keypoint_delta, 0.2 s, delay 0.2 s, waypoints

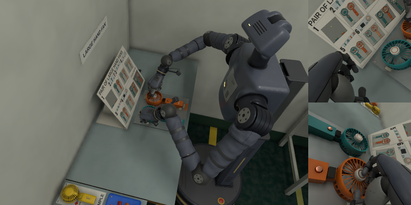R 74 1120 1014, -5 100 -4, -57 -6 -82, 20, tips 17 22 107, 18 70 103, 7 44 74, -10 41 65, -21 39 59. L 31 1031 736, -3 100 2, 82 4 -57, 21, tips 17 -22 107, 17 -72 108, 6 -43 74, -10 -40 66, -21 -39 60. Base. Camera 1169, 4 76 64, 100 -6 0

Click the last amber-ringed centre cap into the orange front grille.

R500496501510499507505502499i498505508m500500501r500499500l500500500 L498501501504500497497500503t499500499i500500500m500500500r500500500l501500500 B500500500
